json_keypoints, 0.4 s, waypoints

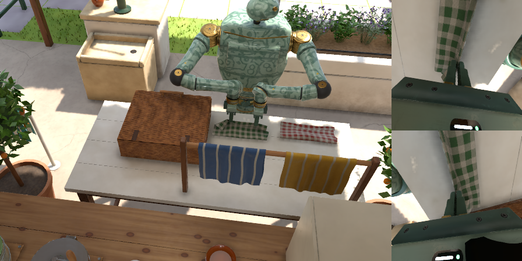R 364 -81 66, 12 1 -99, 99 0 12, 2. L 367 57 64, 12 0 -99, -99 -1 -12, 7. Base. Camera 1771 -70 1474, -67 -10 -73, -14 99 0
{"right": {"points": [348.7, -82.3, 185.3, 352.5, -80.9, 64.9, 374.6, -81.0, 67.6]}, "left": {"points": [352.9, 57.8, 182.7, 353.6, 57.2, 62.0, 380.0, 57.4, 65.1]}, "base": [0.0, 0.0, 0.000]}

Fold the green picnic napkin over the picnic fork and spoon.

{"right": {"points": [317.6, -83.4, 161.9, 321.7, -82.2, 41.4, 346.4, -82.3, 44.8]}, "left": {"points": [321.3, 58.3, 159.8, 323.5, 57.6, 39.0, 350.4, 57.8, 42.6]}, "base": [0.0, -0.1, 0.000]}
